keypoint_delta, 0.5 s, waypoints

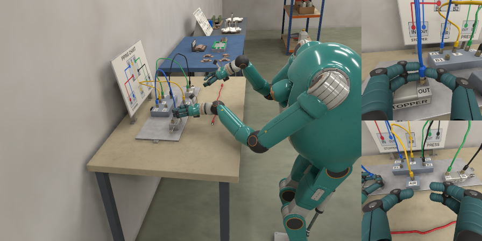R 82 600 1520, -82 52 24, 27 -1 96, 28, tips 0 -23 129, 12 22 130, -12 22 131. L -88 675 1358, -92 17 36, 37 7 92, 7, tips 0 13 130, 12 -11 130, -12 -10 131. Base. Camera 1604, -4 48 88, 100 8 0

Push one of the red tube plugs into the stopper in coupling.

R511474607560562447534561450t500500500i500500500m500501500 L500501499508501521491498479t500510500i500488500m500488499 B500499500
